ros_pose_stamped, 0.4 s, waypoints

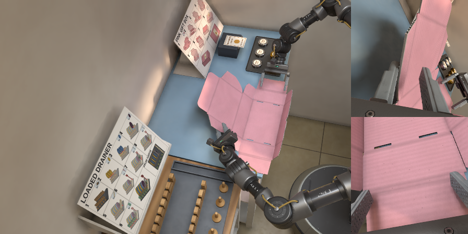R 496 -286 864, 1 70 -71, 100 -2 0, 110. L 680 82 960, 40 -86 -31, -59 -50 63, 30. Base. Camera 440 916 2382, 27 -49 -83, -94 -30 -13
right_pose: {position: {x: 0.4958, y: -0.2862, z: 0.8635}, orientation: {x: -0.660, y: -0.647, z: -0.272, w: 0.267}}
right_gripper: {position: 0.1098}
left_pose: {position: {x: 0.6803, y: 0.0818, z: 0.9603}, orientation: {x: 0.793, y: -0.167, z: 0.351, w: 0.469}}
left_gripper: {position: 0.0300}
base: {forward: 0.0000, left: 0.0000, turn_left: 0.000}

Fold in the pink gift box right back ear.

right_pose: {position: {x: 0.4957, y: -0.2861, z: 0.8514}, orientation: {x: -0.660, y: -0.647, z: -0.272, w: 0.267}}
left_pose: {position: {x: 0.6798, y: 0.0823, z: 0.9603}, orientation: {x: 0.793, y: -0.167, z: 0.351, w: 0.469}}
left_gripper: {position: 0.0000}
